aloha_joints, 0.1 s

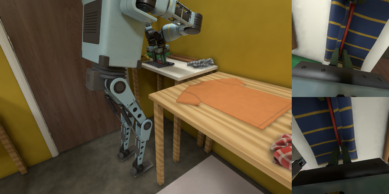R joints 85 9 -100 97 57 -81 10, 399 19 827, 18 -2 -98, 98 -12 18, 13. L joints 117 22 -141 111 68 -43 2, 417 148 828, 17 -2 -99, -98 12 -17, 13. Torso joints 482. Base. Camera -471 -869 1127, 54 72 -44, 78 -62 -6
[2.037, 0.383, -2.454, 1.944, 1.184, -0.742, 0.027, 0.12, 1.480, 0.165, -1.748, 1.689, 0.998, -1.416, 0.170, 0.12, 0.482, 0.000, 0.000, 0.000]

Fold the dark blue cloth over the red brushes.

[2.037, 0.382, -2.454, 1.944, 1.184, -0.742, 0.027, 0.12, 1.480, 0.165, -1.747, 1.688, 0.999, -1.416, 0.170, 0.12, 0.482, 0.000, 0.000, 0.001]
